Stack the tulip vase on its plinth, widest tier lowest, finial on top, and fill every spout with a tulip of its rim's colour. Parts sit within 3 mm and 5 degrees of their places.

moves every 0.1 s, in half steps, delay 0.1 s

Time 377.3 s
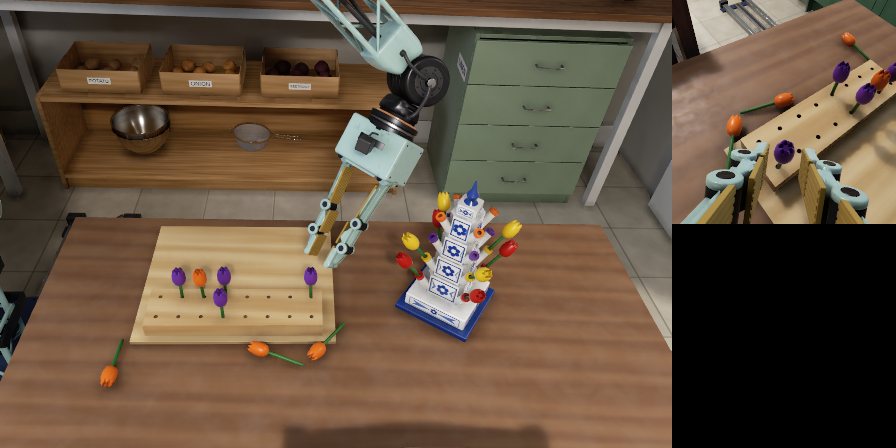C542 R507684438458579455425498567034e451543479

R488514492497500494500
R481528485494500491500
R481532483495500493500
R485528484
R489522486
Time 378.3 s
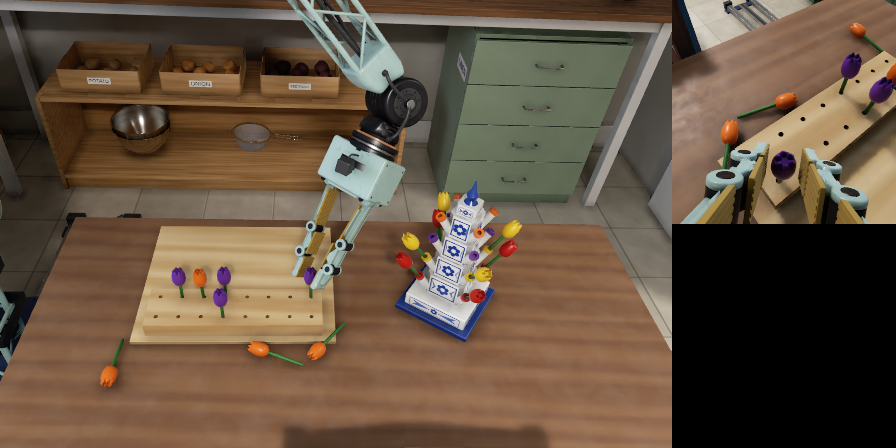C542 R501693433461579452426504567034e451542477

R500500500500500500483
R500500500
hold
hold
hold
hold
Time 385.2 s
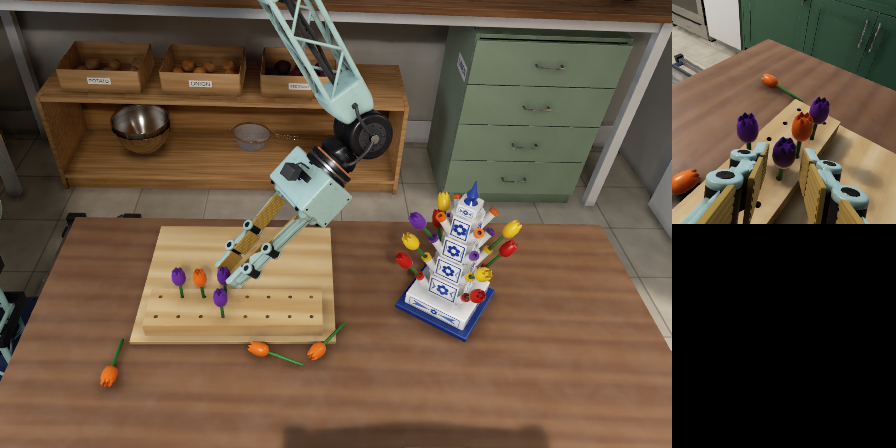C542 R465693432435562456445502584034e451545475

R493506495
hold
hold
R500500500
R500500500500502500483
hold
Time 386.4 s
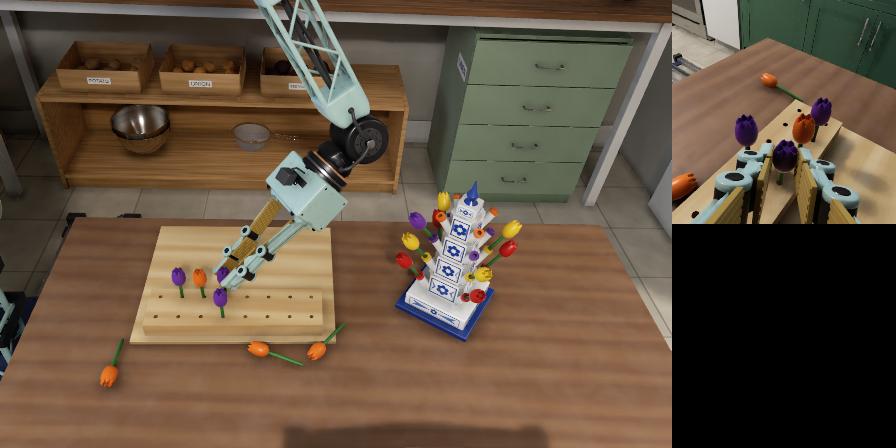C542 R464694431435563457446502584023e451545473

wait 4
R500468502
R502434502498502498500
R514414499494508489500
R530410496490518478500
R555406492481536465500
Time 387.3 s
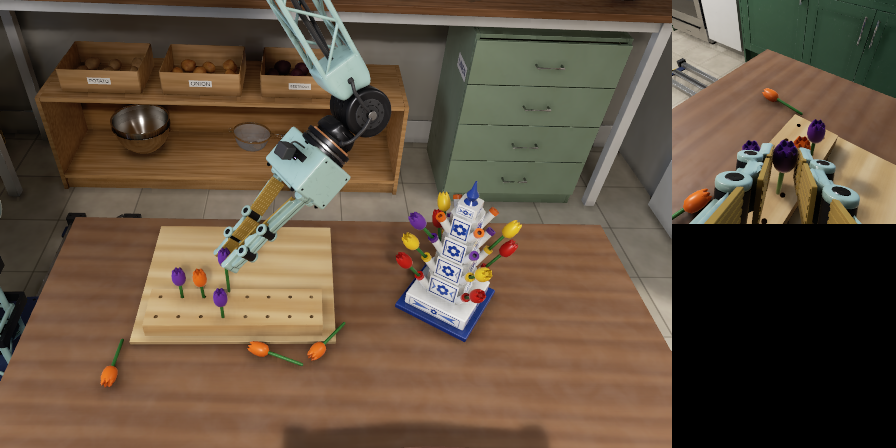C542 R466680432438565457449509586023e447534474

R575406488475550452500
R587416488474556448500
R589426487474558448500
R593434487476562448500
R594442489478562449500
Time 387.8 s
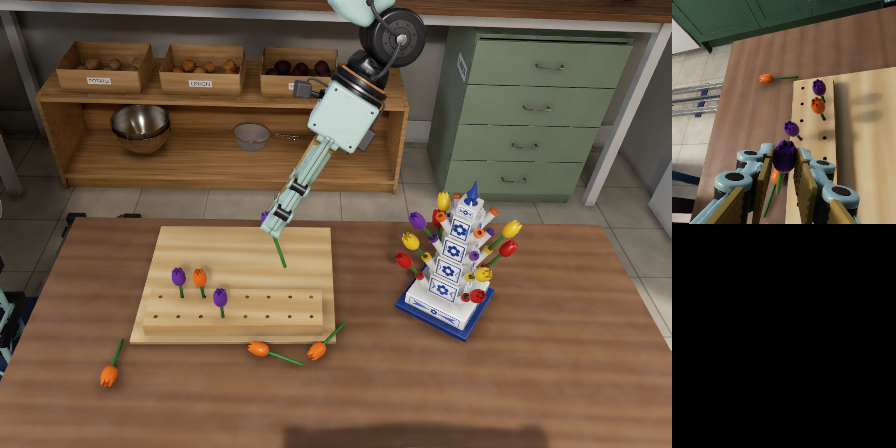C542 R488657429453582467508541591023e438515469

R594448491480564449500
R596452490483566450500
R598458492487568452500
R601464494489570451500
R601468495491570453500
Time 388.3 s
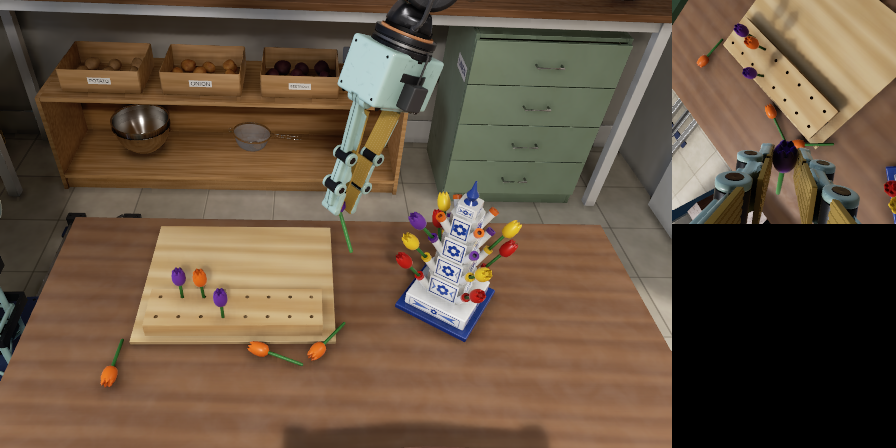C542 R515642426474593476576536554023e434509464

R601470495496572454500
R603476497500572455500
R606480501502574457500
R609484504504574458500
R611490508506574458500
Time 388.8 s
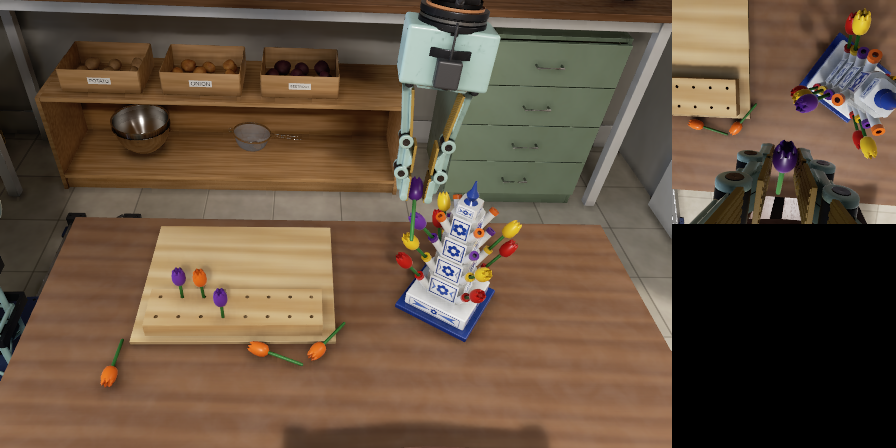C542 R543634426496599484599502487023e436514460

R612498512511574459500
R613502518515574461500
R616510523517574462500
R616520533522574463500
R612538546524572465500
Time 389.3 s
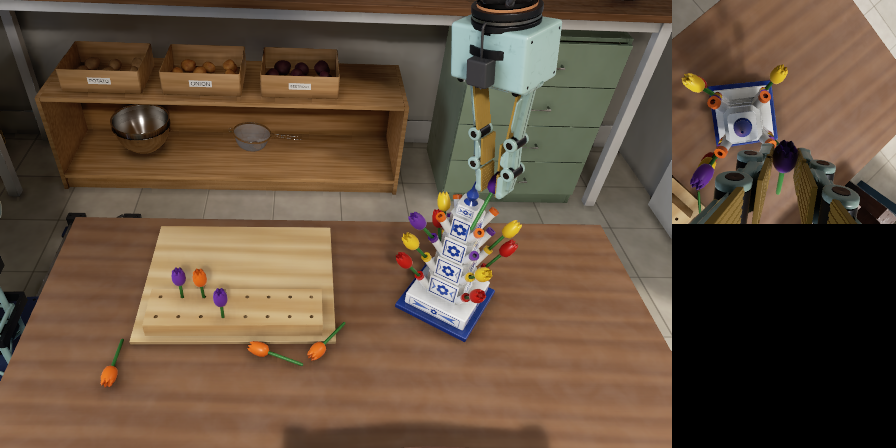C542 R573633430517598491561482423023e443529459

R600552559527568469500
R571560562524552477500
R535562557518534488500
R507552539511516494500
R492544522504504499500
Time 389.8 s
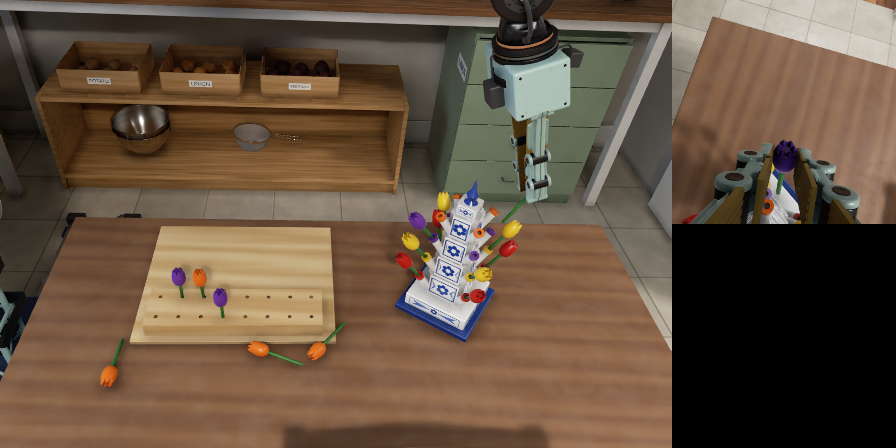C542 R592647445530595498514493401023e451548463

R489524508
hold
R498504500
hold
hold
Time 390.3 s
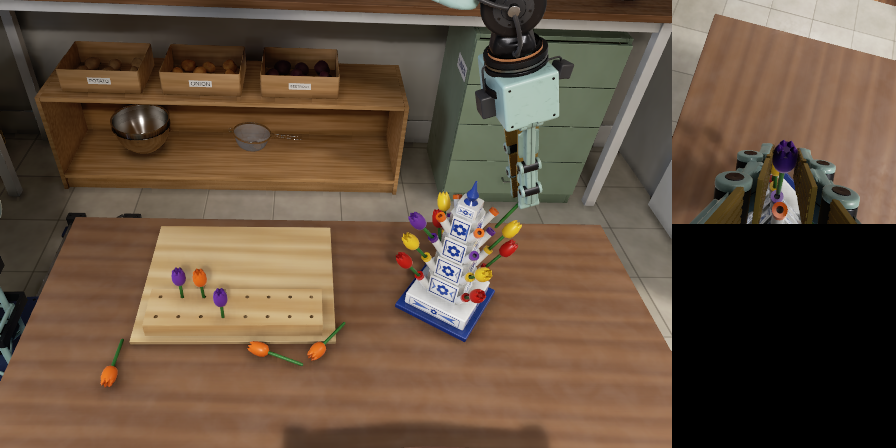C542 R591651447530595498513494401023e451546464

hold
R496504499
R492508499
R487516498
R485520497
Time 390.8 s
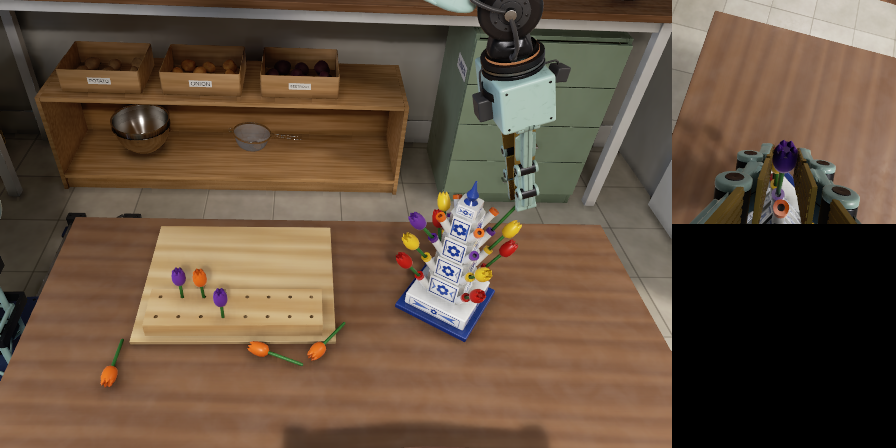C542 R589653446530595498513494401023e450545464

R485526495
R483524497
R487520498
R494512499
hold
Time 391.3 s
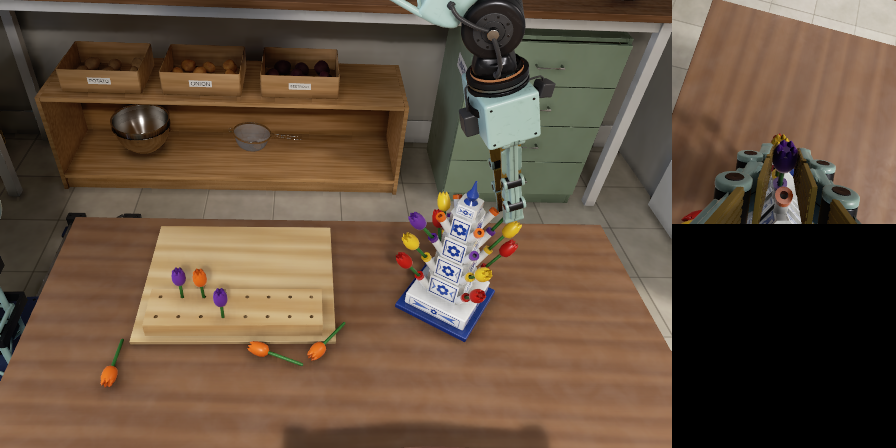C542 R586659445530595498513494401023e449542463

hold
R500502500500498500511
hold
hold
hold
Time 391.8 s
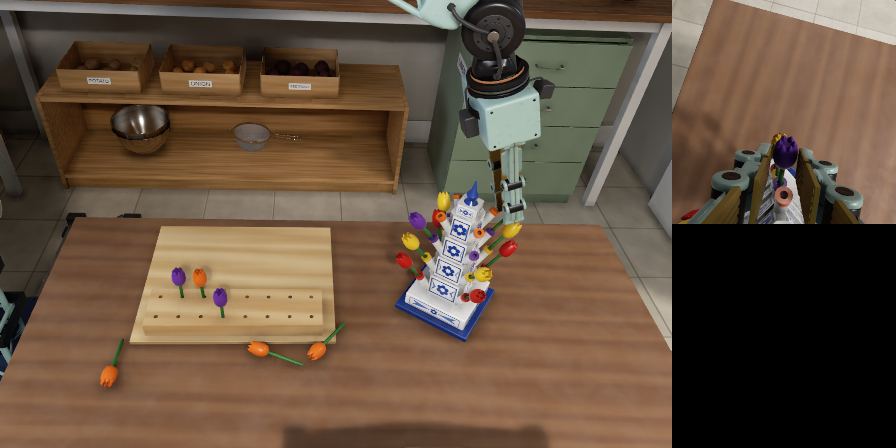C542 R586659445530595499514494401033e449542463

hold
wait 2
R490472502
R481444506
R465424521
R452428535499496504500
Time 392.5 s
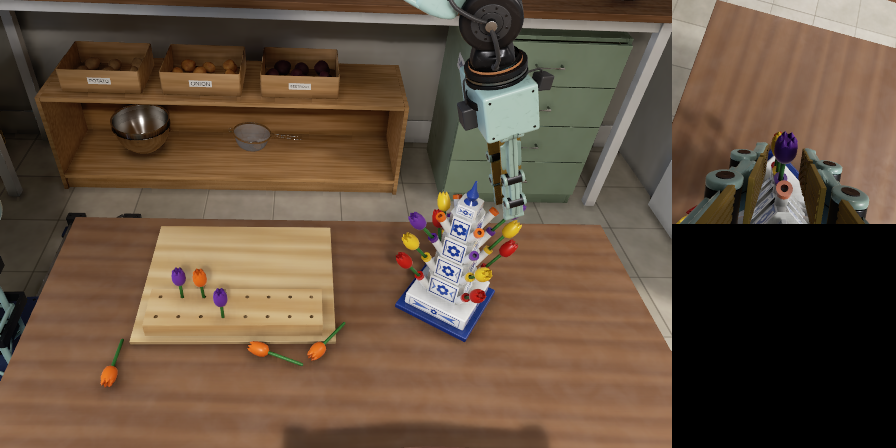C542 R583651446531595499514494401034e445530464

R425442546498494509500
R399456547498496513500
R382476534499496514500
R375490519497496517500
R372498503499498518500
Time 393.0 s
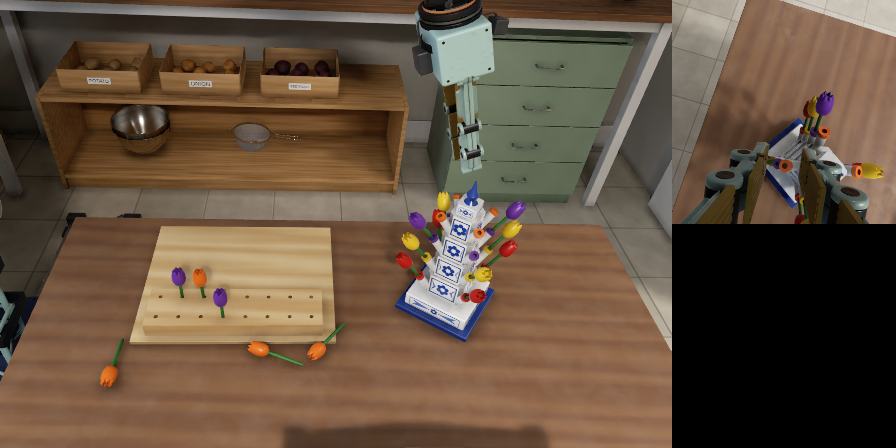C542 R561639457527596498518493402034e433506470

R373502493500500520500
R375510483500500520500
R376514480499502518500
R375518474499502518500
R376520470499502518500
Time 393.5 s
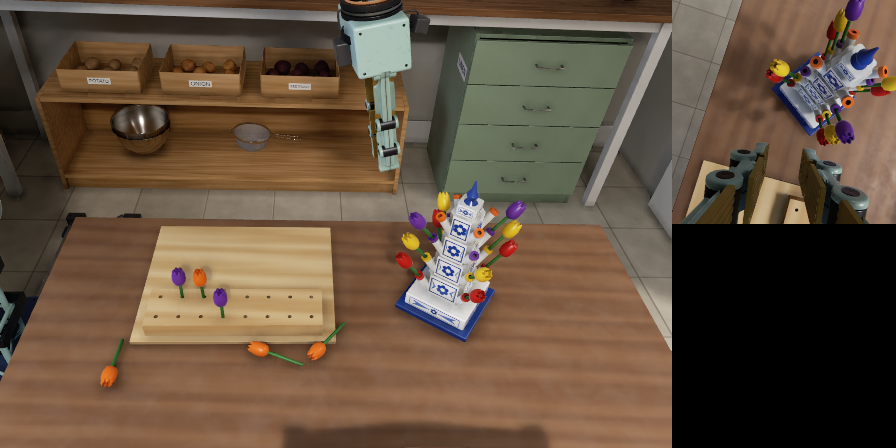C542 R526641455517598496519493402034e418487470

R378524466499504518500
R381526463499504518500
R381532463499504516500
R384534458499506516500
R384538458501506518500
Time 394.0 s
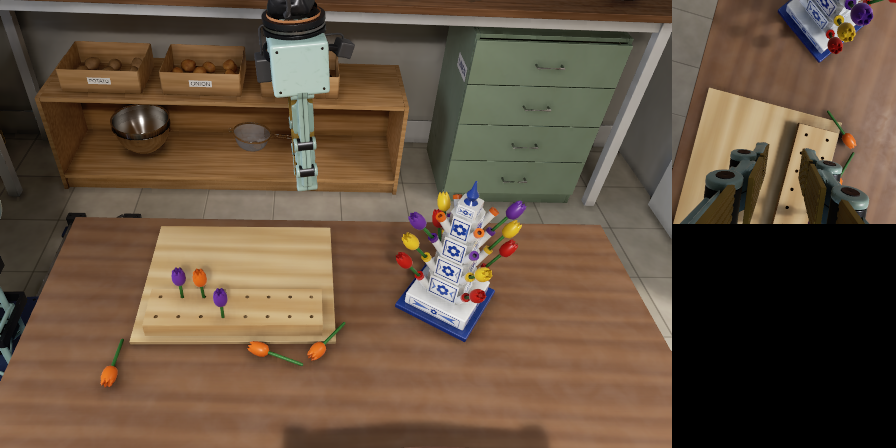C542 R493647446507600495517494402034e408477465

R388544458501508518500
R390552457501508518500
R392558457501508518500
R399566458501508518500
R408574462501508518500
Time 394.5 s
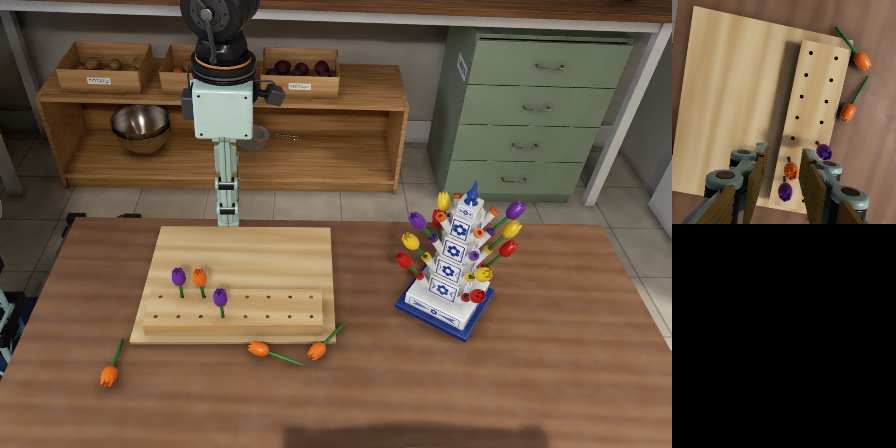C542 R462660434495600497511497401034e405477455

R430576472503506518500
R454570482503504516500
R474558491500502512500
R487544498499502506500
R496524501
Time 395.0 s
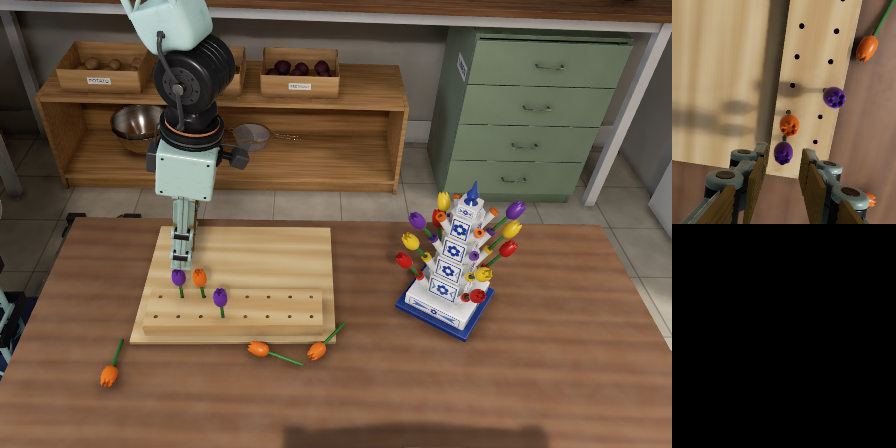C542 R445679428482598501506502400034e413488444

hold
hold
hold
R496518501500498498500
R492536499497498496500
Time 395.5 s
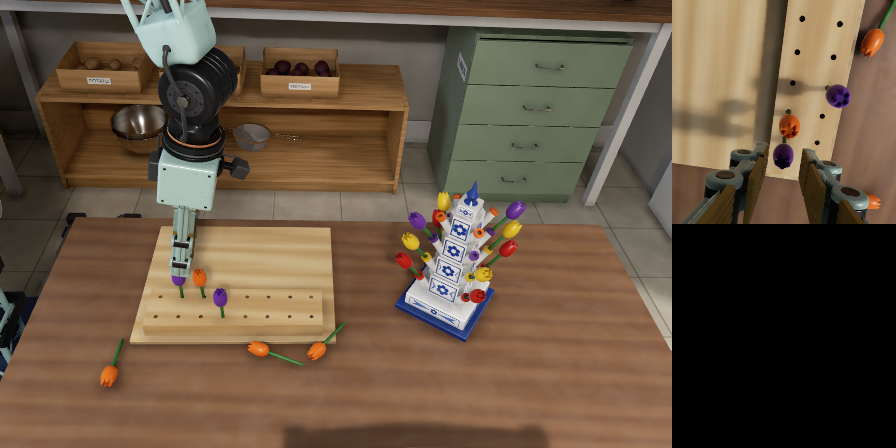C542 R445682428481598500505501400034e415491444

R490542500
R492536501
R496528501
R496520499
R496510499
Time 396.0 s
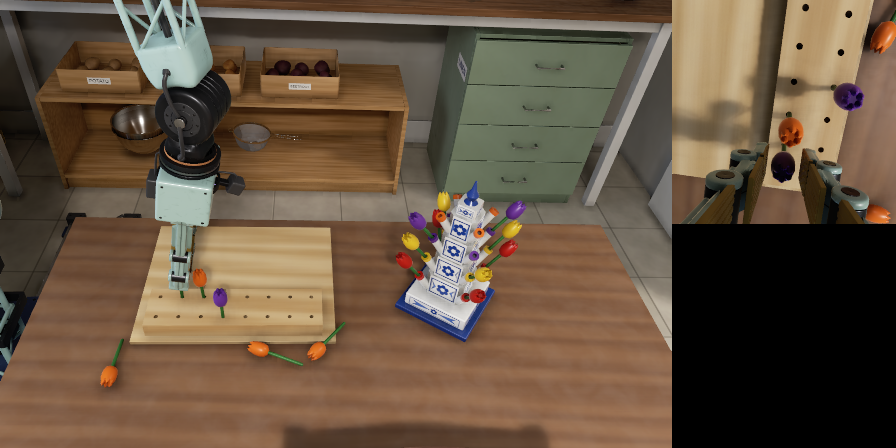C542 R443691428482598499506500400034e420497442

R500504500
hold
R500500500
R500500500500500500483
R500500500
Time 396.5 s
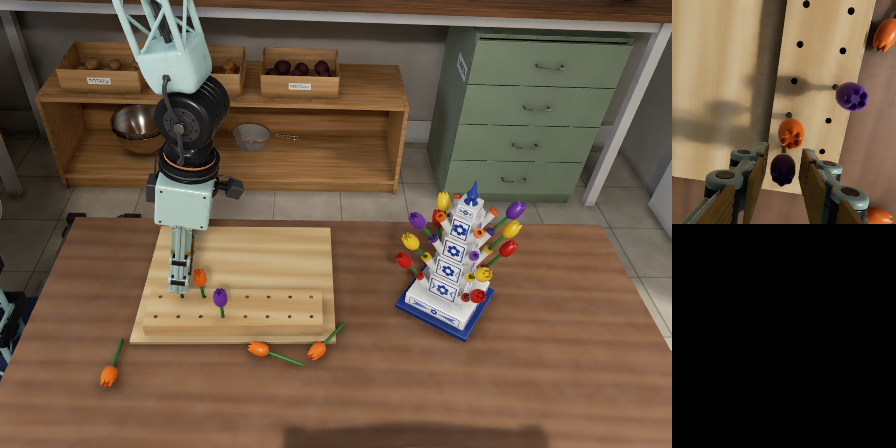C542 R442693428483598499506500400034e420498442

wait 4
R500500500500500500494
hold
hold
R500466500
R500430500
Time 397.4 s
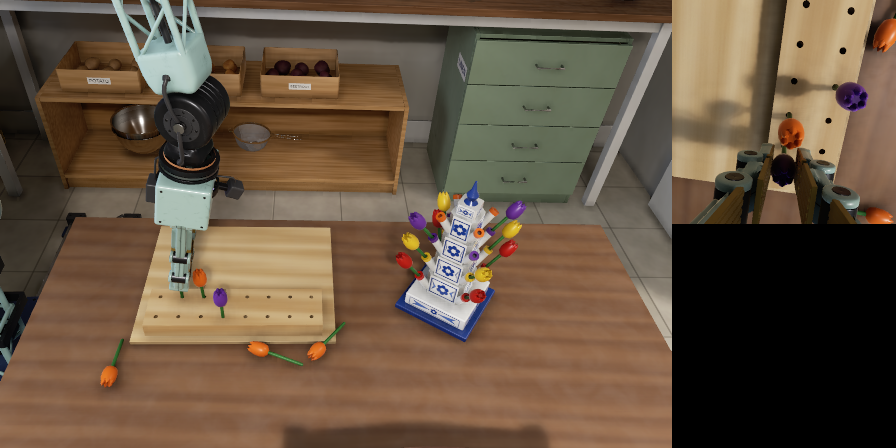C542 R442693428483598499506500400023e420498442

R498400500
R504392501500500500500
R522398510498490500500
R547414522496478499500
R578434534492468501500
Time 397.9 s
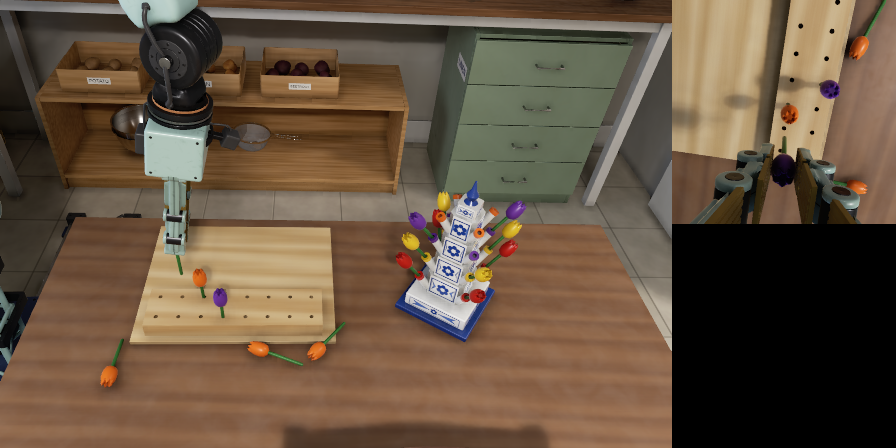C542 R444667428485599497509499400023e406479448

R600446544491460504500
R613458550489456504500
R617466549487456505500
R619472549485456505500
R617478551483458505500
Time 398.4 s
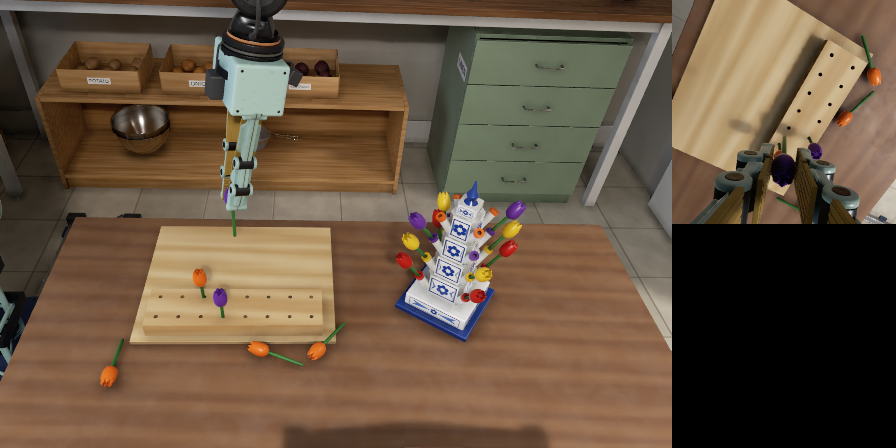C542 R471652440485598484544492411023e410479466

R617480551480458504500
R619482551480460504500
R621484551478462504500
R621486549476464504500
R619488549476466500500
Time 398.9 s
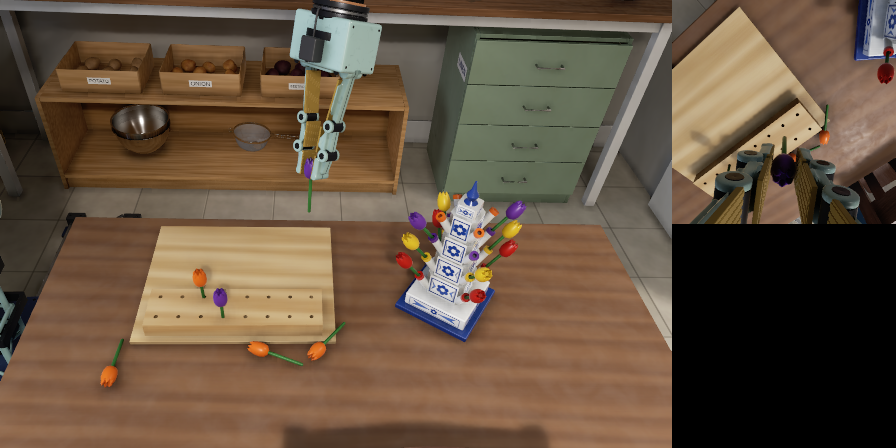C542 R503646454487592464575485435023e423492485

R621490547475470498500
R623492546475472498500
R625498546475474497500
R623504540475478495500
R622512534476482490500
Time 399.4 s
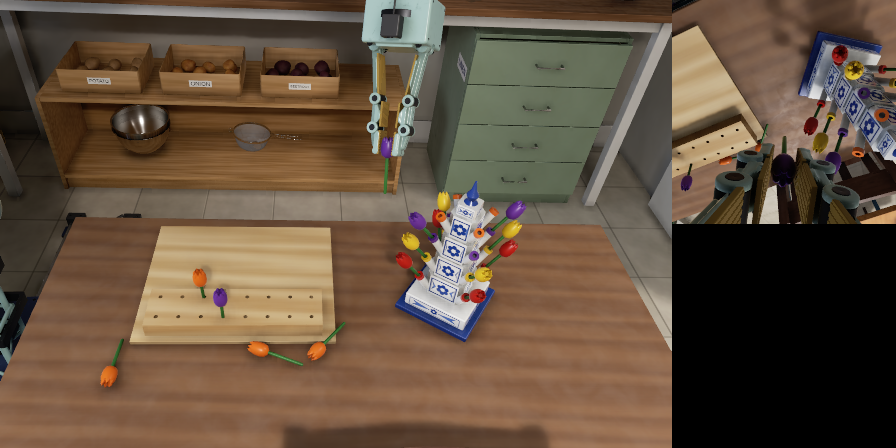C542 R536643467495583445589479460023e438515502

R605526519482486489500
R582538501486490488500
R552542486490494492500
R525540483
R508524488499498494500
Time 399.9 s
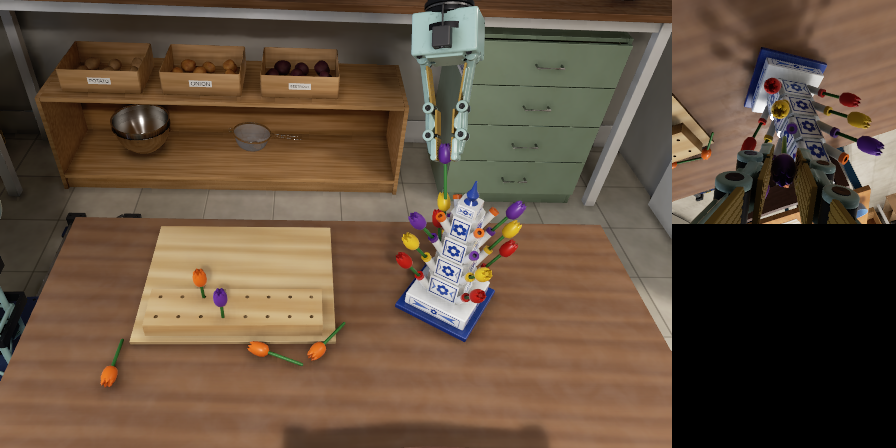C542 R560649471502575434591471470023e449543509

hold
R500500500
hold
R500502498500500502500
hold
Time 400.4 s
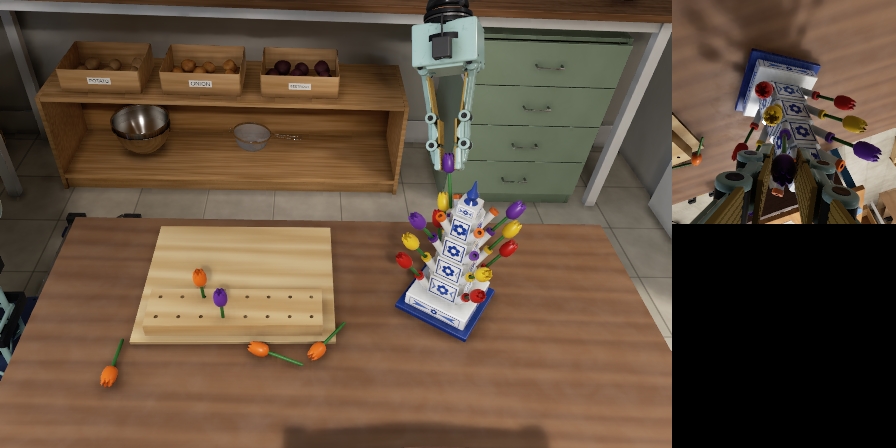C542 R562652469505575434590468471023e449543509

R502502498
R503506495
R504514491
R504520487
R503524485
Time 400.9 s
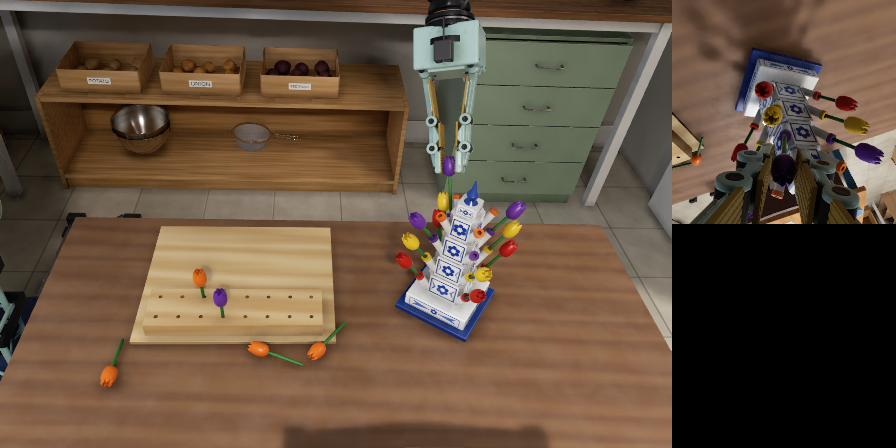C542 R562654468504575434591469471023e450545508

R503528483
R503524485
R502516491
R500506500
R500502502
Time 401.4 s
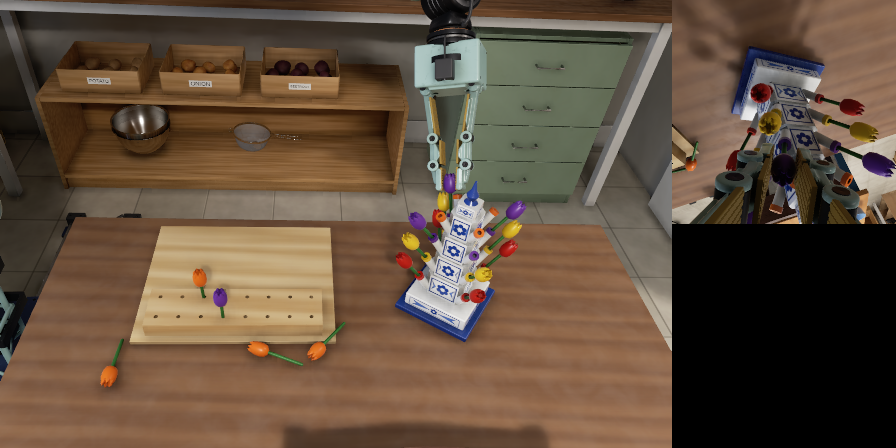C542 R563660464504575434591469471023e452550506

hold
hold
R500500500500500500511
hold
hold
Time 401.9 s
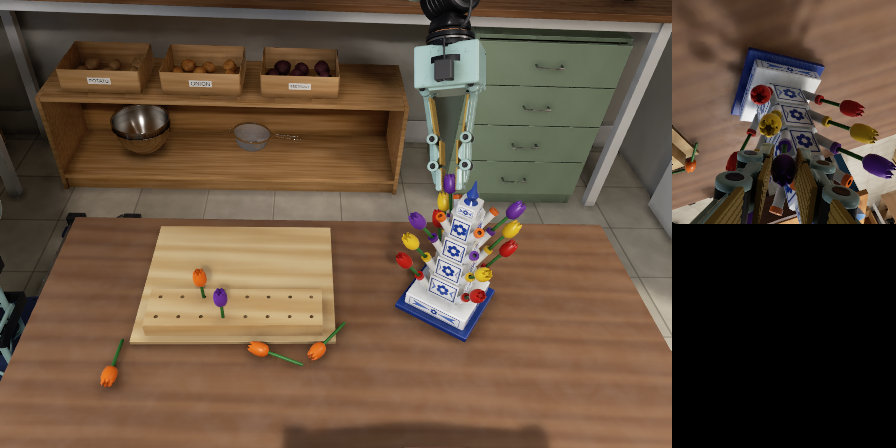C542 R563660464505575434591469471023e452550506

hold
hold
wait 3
R498478521
R493458540500496502500
R477450549501482518500
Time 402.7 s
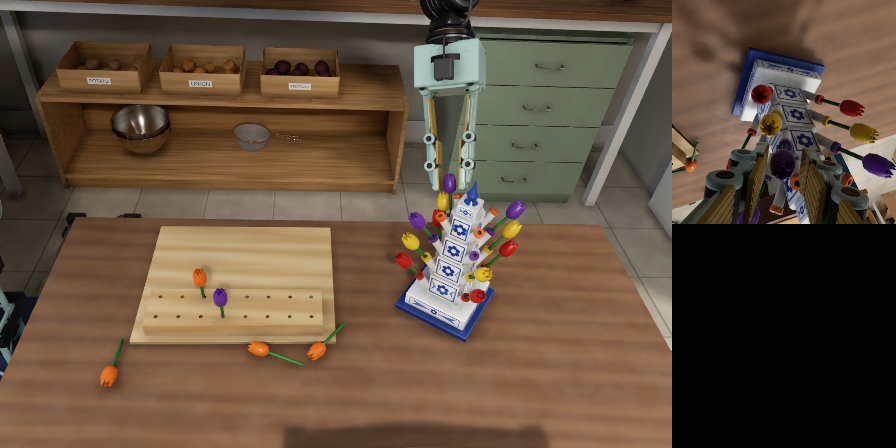C542 R563659466505575434591469471034e451548507

R459462540501464536500
R434476518502454553500
R414486498505450562500
R412498478508450568500
R413504467508450568500
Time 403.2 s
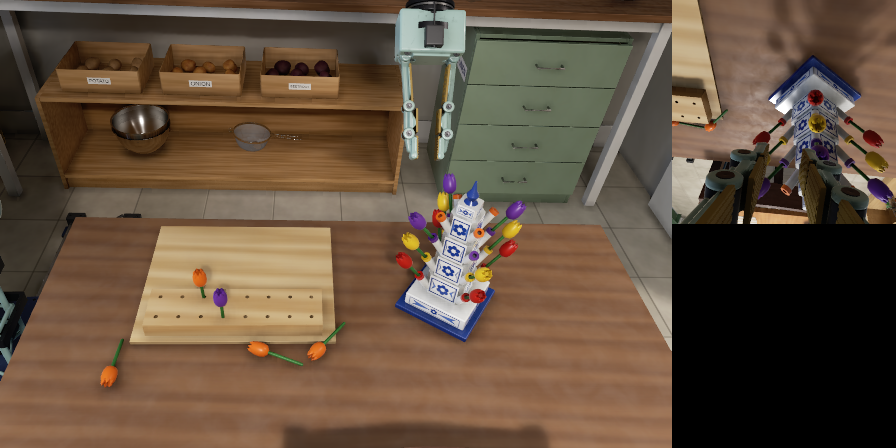C542 R549650474501576435600504506034e444531511

R415510461512452567500
R416512455514454566500
R419516448516454564500
R419520448520454563500
R421520448522456561500
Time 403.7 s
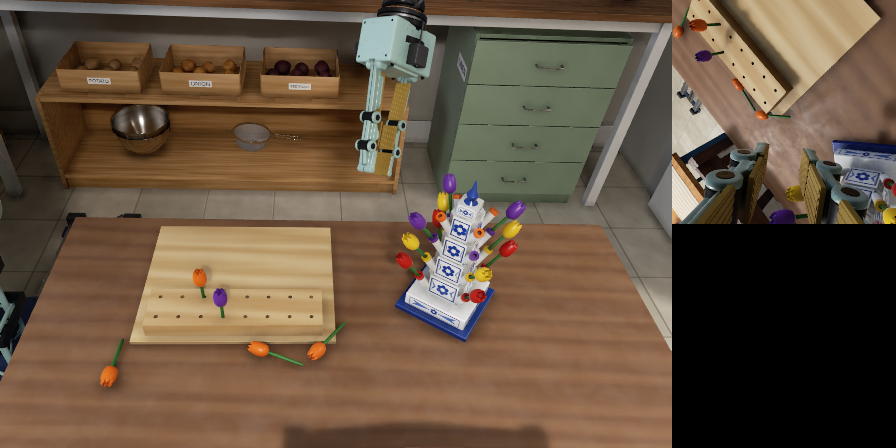C542 R525653463486579440565553554034e440520502

R423526445523456561500
R422530443527456558500
R422532439531456557500
R419536438533456557500
R419544436537458554500
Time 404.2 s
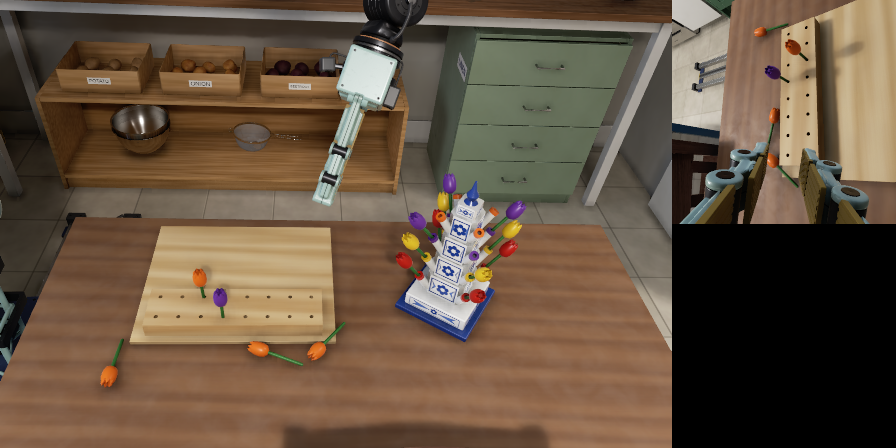C542 R504660448468579448501555583034e440517489

R417550434538460552500
R416560432540462550500
R419568434539466546500
R430564442531478535500
R443558456519490523500
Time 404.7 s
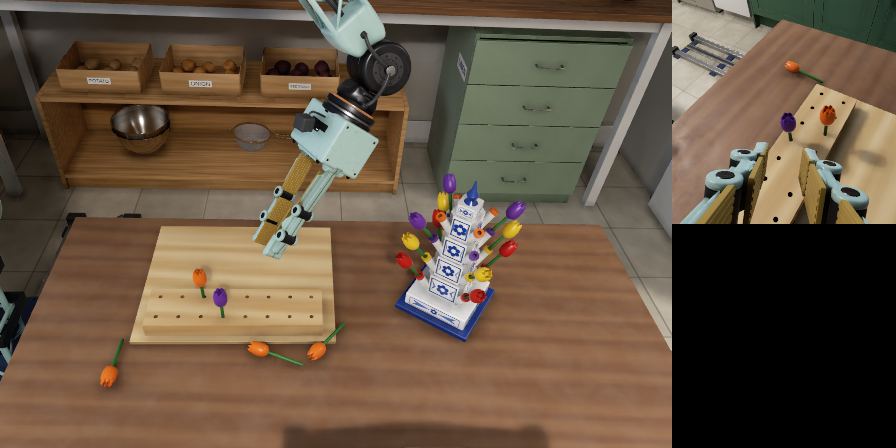C542 R481674430450576460449511585034e443524472

R460546471508498511500
R472536483501502504500
R486516490
hold
hold
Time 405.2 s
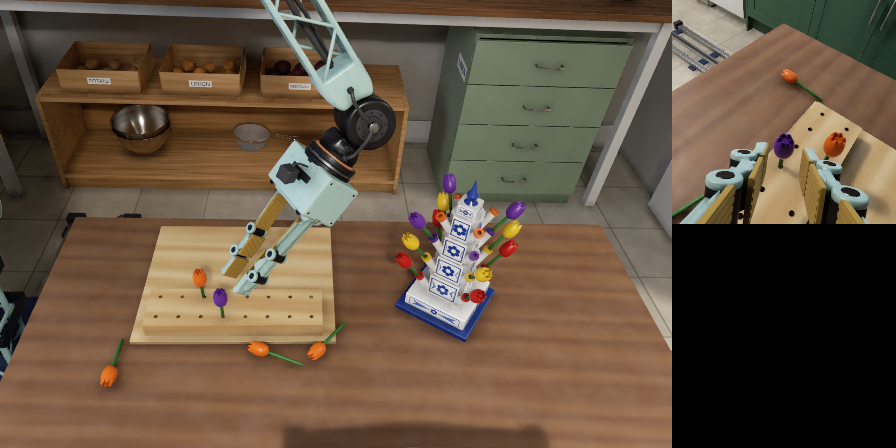C542 R471686422442574465445497584034e445532463

hold
R489514494502500498500
R477528486503500495500
R474530482
R481526487502500498500
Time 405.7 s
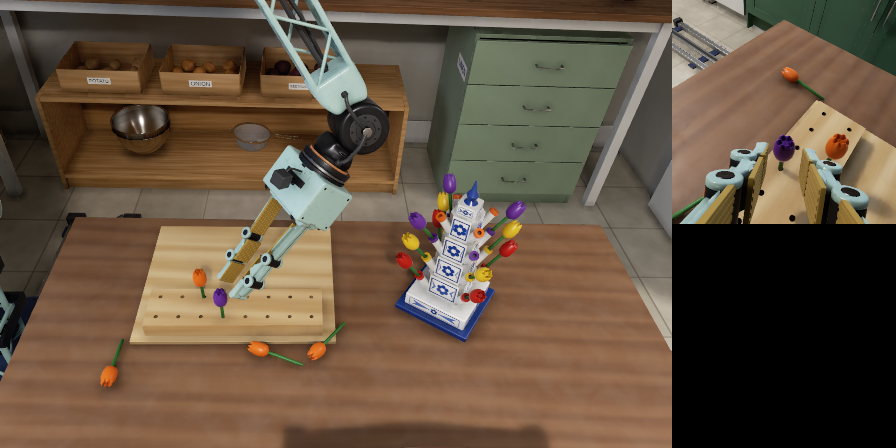C542 R468689421443575465445498584034e445532462

R484522491
R488516492
R493508497
hold
R500500500
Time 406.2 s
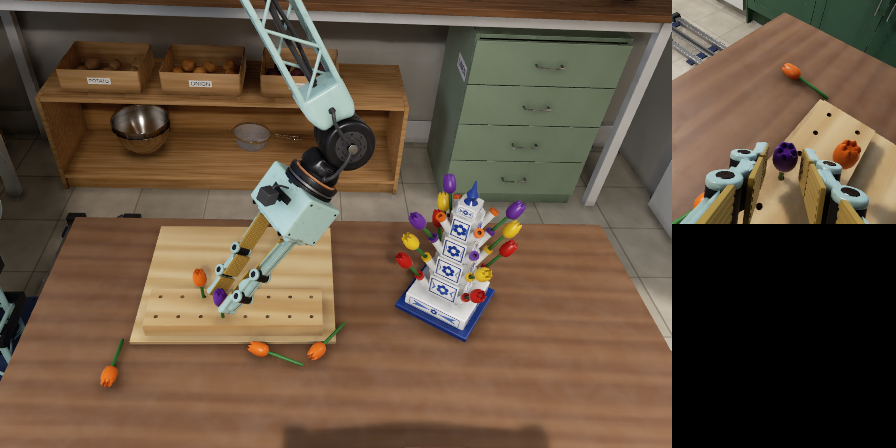C542 R464694418444575466445498584034e445533459

hold
R500500500500500500483
hold
hold
hold
hold
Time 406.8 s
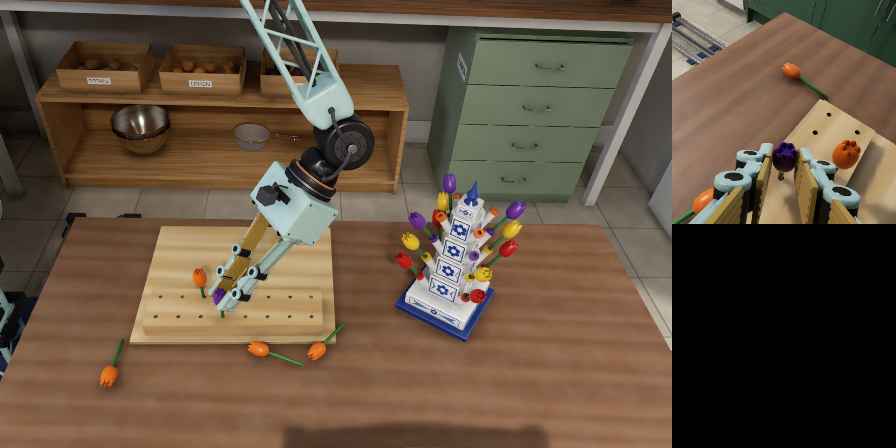C542 R464694418444576466445498584023e445533459

hold
R500500500500500500494
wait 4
R500468498
R502438498
R512428498503498495500
R528434497507494495500
